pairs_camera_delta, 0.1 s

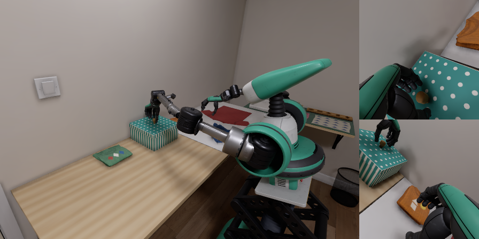R 190 -56 1279, -26 80 54, -84 -46 29, 62, tips 15 8 124, 21 85 126, 4 85 125, -12 86 122, -28 88 109. L -159 -7 1226, -4 90 44, 43 41 -80, 48, tips 15 -15 124, 21 -78 126, 3 -78 125, -12 -78 122, -27 -80 109. Base. Camera 648, 5 -91 -41

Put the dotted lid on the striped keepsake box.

R: position x=+0 y=+0 z=+0 grip=-1 thumb thumb_x=+0 thumb_y=+0 thumb_z=+0 middle middle_x=+0 middle_y=+0 middle_z=+0 little little_x=+0 little_y=+0 little_z=+0 | L: position x=+0 y=+2 z=-1 rotation rx=-0.3 ry=+0.0 rz=-0.1 grip=-1 thumb thumb_x=+0 thumb_y=+0 thumb_z=+0 index index_x=+0 index_y=+0 index_z=+0 middle middle_x=+0 middle_y=+0 middle_z=+0 ring ring_x=+0 ring_y=+0 ring_z=+0 little little_x=+0 little_y=+0 little_z=+0 | base forward=+0 left=+0 turn_left=+0.0
